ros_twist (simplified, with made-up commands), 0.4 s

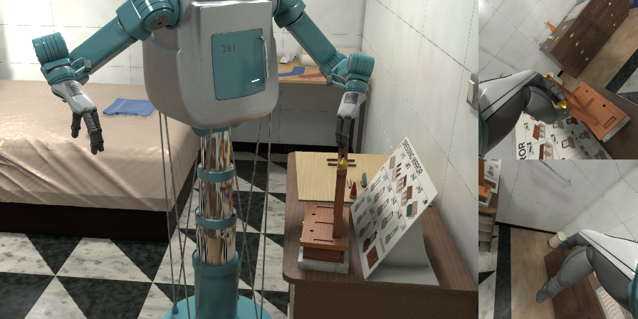R 189 -540 396, -1 1 -100, 100 -1 -1, 96, tips 15 -12 123, 21 106 124, 4 106 125. L 427 117 308, 2 -2 -100, -50 86 -3, 18, tips 16 -30 124, 24 -63 125, 6 -63 125. Base. Camera 1310 -1065 832, -69 62 -38, 66 75 1

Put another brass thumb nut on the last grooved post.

right_twist: {linear: {x: 0.000, y: 0.000, z: 0.000}, angular: {x: 0.00, y: 0.00, z: 0.00}}
right_gripper: {position: 0.096}
right_thumb: {thumb_x: 0.000, thumb_y: 0.000, thumb_z: 0.000}
right_index: {index_x: 0.000, index_y: 0.000, index_z: 0.000}
right_middle: {middle_x: 0.000, middle_y: 0.000, middle_z: 0.000}
left_twist: {linear: {x: 0.002, y: 0.000, z: 0.000}, angular: {x: 0.00, y: 0.00, z: -1.60}}
left_gripper: {position: 0.003}
left_thumb: {thumb_x: 0.000, thumb_y: 0.000, thumb_z: 0.000}
left_index: {index_x: 0.000, index_y: 0.000, index_z: 0.000}
left_middle: {middle_x: 0.000, middle_y: 0.000, middle_z: 0.000}
cmd_vel: {linear: {x: 0.000, y: 0.000}, angular: {z: 0.000}}
